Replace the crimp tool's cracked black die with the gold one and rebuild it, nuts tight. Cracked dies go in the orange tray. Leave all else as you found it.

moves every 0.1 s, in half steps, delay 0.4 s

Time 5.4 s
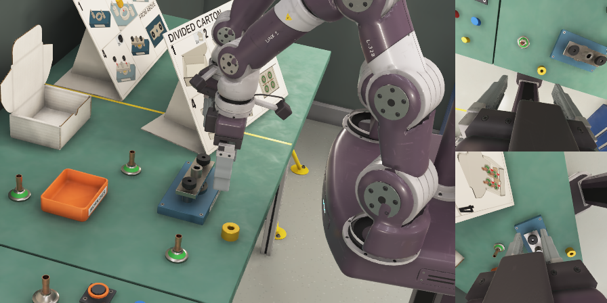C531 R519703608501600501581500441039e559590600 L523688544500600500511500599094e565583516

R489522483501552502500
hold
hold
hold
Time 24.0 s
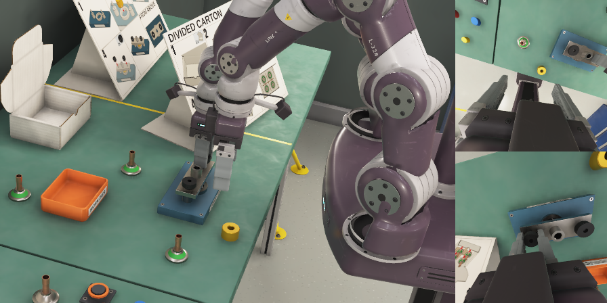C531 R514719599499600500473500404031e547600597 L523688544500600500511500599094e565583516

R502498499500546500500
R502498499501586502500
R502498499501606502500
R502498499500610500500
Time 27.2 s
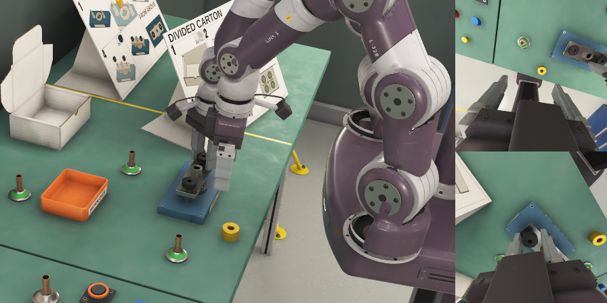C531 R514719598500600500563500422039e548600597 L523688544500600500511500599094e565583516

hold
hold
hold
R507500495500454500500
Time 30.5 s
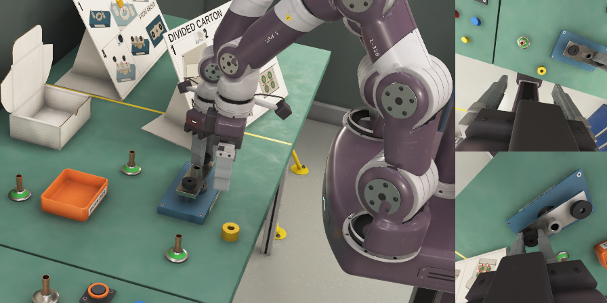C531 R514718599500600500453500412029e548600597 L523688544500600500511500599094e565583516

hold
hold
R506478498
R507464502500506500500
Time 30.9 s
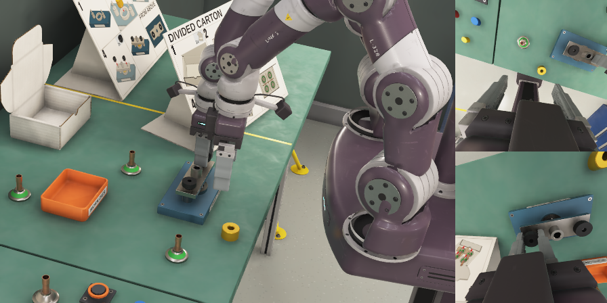C531 R514717599500600500473500404029e548599597 L523688544500600500511500599094e565583516

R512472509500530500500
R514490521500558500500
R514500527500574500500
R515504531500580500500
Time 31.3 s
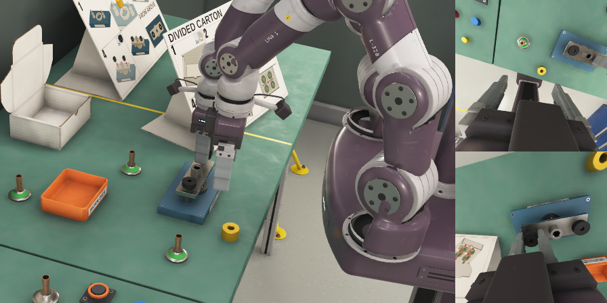C531 R515714599500600500471500404029e551596597 L523688544500600500511500599094e565583516

R519504529500582500500
R521504529502580499500
R519504529502580499500
R517504530502580499500
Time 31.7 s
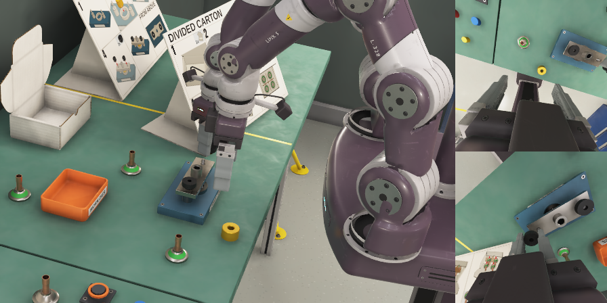C531 R517713604500600500429500430029e552596600 L523688544500600500511500599094e565583516

R517504530500582500500
R519504529500582500500
R519504529502580499500
R518504527502580499500
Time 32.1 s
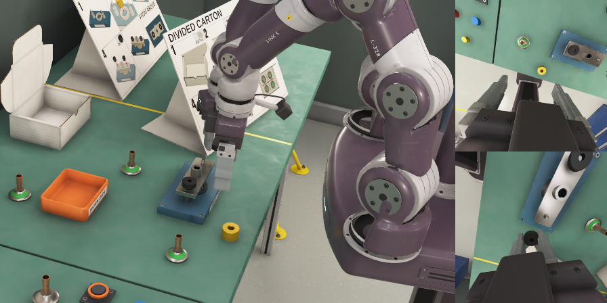C531 R521714611500600500402500482029e553596604 L524688544500600500511500599094e565583516

R518506526502580499500
R514506522502580499500
R513506519502580499500
R512508515501582502500
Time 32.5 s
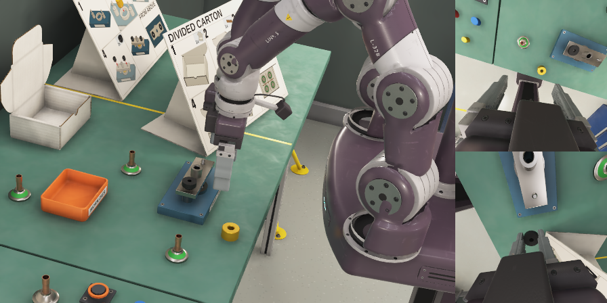C531 R524716617500600500409500541029e554596608 L524688544500600500511500599094e565583516

R512514515501582502500
R512520515500580500500
R509526514500580500500
R506530511502582499500
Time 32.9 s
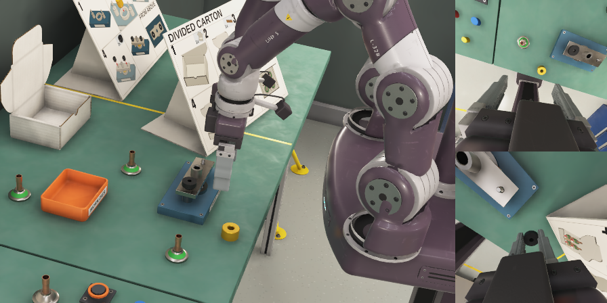C531 R527718622500600500448500585029e555597612 L523688544500600500511500599094e565583516

R504532505502582499500
R503530501501576502500
R504518499501546502500
R504504499500516500500
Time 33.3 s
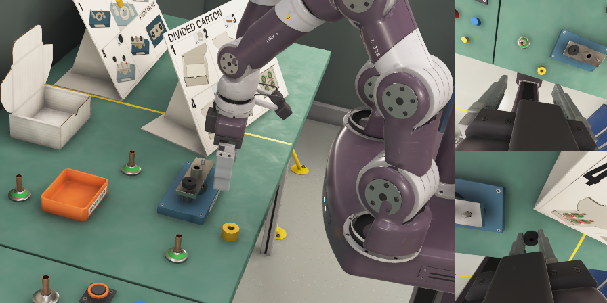C531 R529724625500600500505500600029e552601615 L523688544500600500511500599094e565583516

R501498497500502500500
hold
R502500499 L500500500500506500460
R502508499 L495506510500532500460
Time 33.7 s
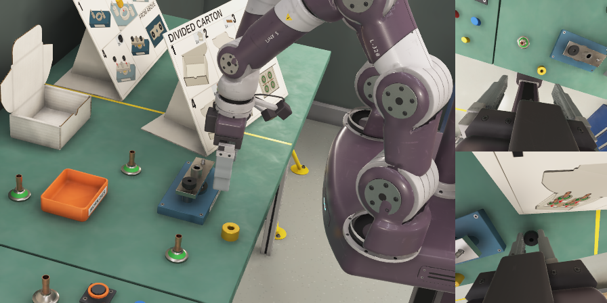C531 R529728625500600500540500592029e550605616 L523688544500600500511500599094e565583516

R502516499 L492512520500562500460
R502516499 L490516525500578500478
R502508499 L488514526500580500500
R503502497 L490514525502580499500
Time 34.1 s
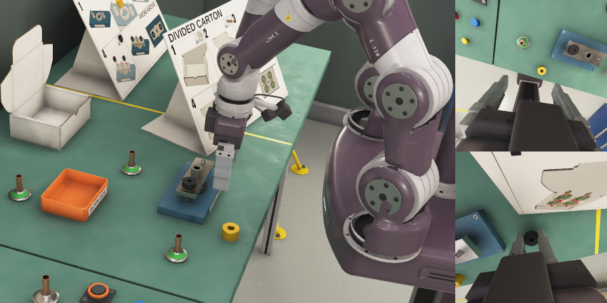C531 R529729625500600500540500592029e549606617 L523688545500600500521500598061e564584517

R503500497500500500513 L492516524502580499500
L490516525500580500500
R502492499500500500513 L488516526500580500500
R500460500 L488516526502580499500
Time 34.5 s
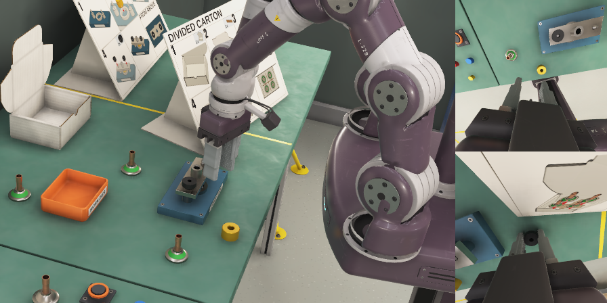C531 R529731625500600500540500592029e548607617 L520692551500600500571500570039e560586521

R502426499 L490514525502580499500
R501410497 L489514523501580502500
R504408499 L489514523501580502500
R503410509 L490516525502580499500
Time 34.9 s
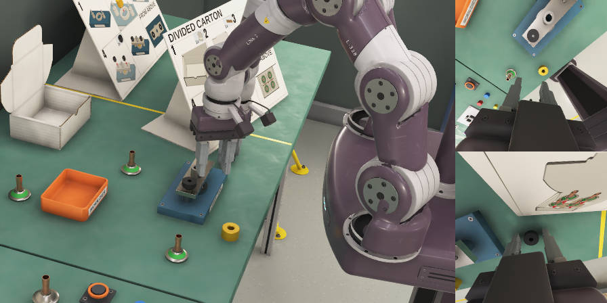C531 R529729625500600500540500592047e550605617 L517695557501600500598499518039e556590526

R502416518 L488516526502580499500
R502448512 L489514523502580499500
R501480504 L491514522502580499500
L492512518503580501500
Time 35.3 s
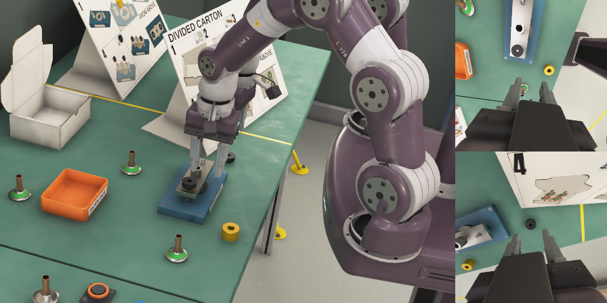C531 R529710626499600500540500592047e561592612 L515699562501600500592499460039e553594531

L491512516501580502500
L492514518501580502500
L491518522502580499500
L491526522502580499500
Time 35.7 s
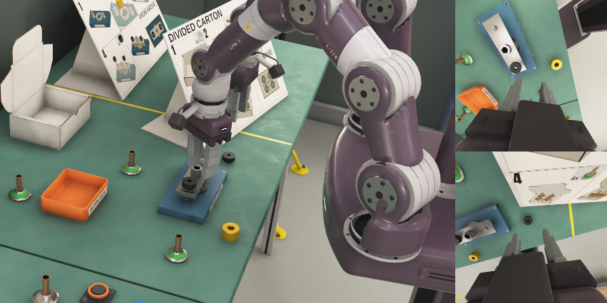C531 R529703628500600500540500592047e565589611 L512702568501600500554499416039e550598534

L489530523502578499500
L490530520503580501500
L492526518503574501500
L497514510501546502500
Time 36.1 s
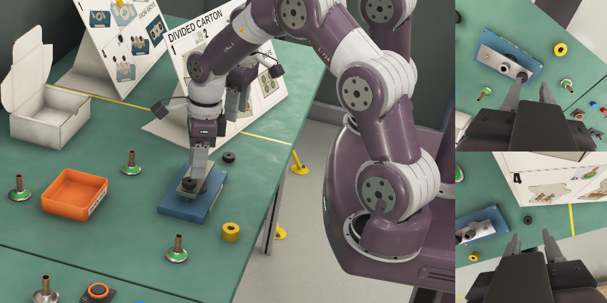C531 R529703628500600500540500592047e565589611 L510706572501600500498500400039e547602538

L501504502500518500500
hold
hold
hold
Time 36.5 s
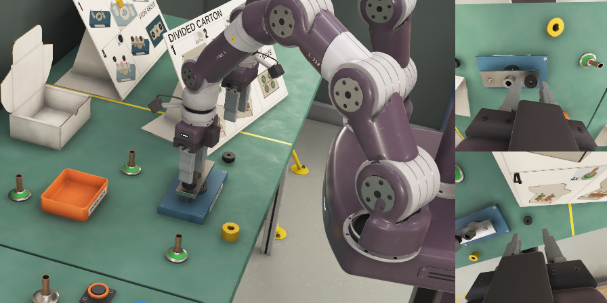C531 R529703628500600500540500592047e565589611 L508712576500600500451500413039e545607542

hold
L503496497
R503498497
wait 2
L501498497
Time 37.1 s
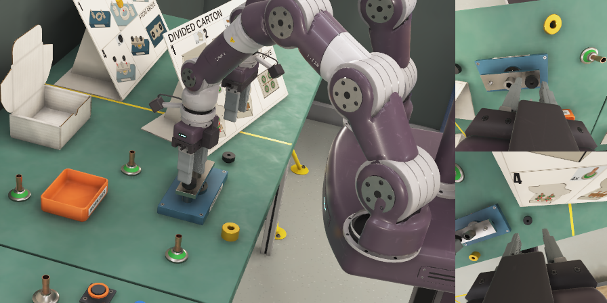C531 R529703628500600500540500592047e565589611 L508712576501600500449500414039e545607542

hold
L501510496
L499530496501500502500
L499536496
L499528498
L501514497
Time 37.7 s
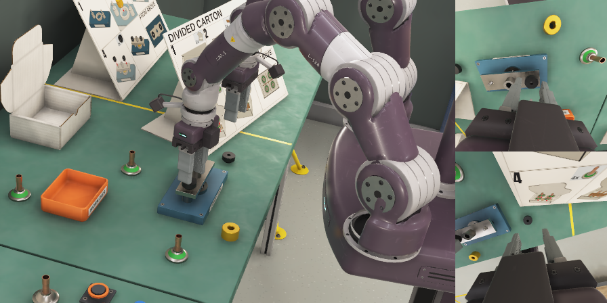C531 R529703628500600500540500592047e565589611 L508712576500600500449500414039e544608542

hold
hold
hold
L501498497500500500461
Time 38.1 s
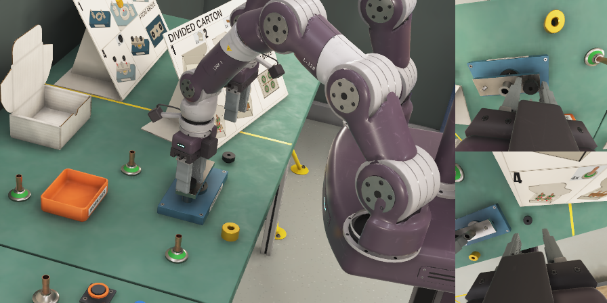C531 R529703628500600500540500592047e565589611 L508719576500600500449500414039e543611543

hold
hold
hold
hold
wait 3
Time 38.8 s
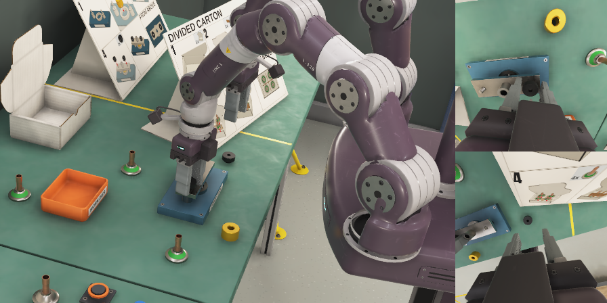C531 R529703628500600500540500592047e565589611 L508719576500600500450500414039e543611543

L501500497500476500500
L501498497500434500500
L501498497500404500500
L501498497501396502500
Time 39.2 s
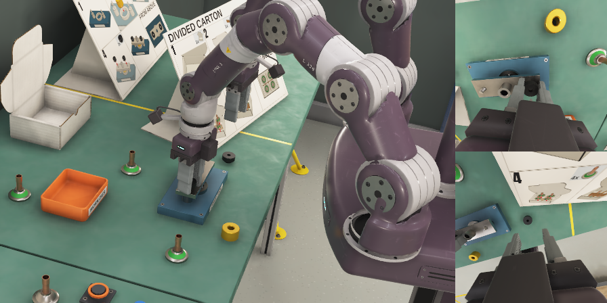C531 R529703628500600500540500592047e566589611 L508719576500600500449500414028e543611543

L501498496501394502500
L501498496500394500500
L501498496500394500500
L501498496500394500500
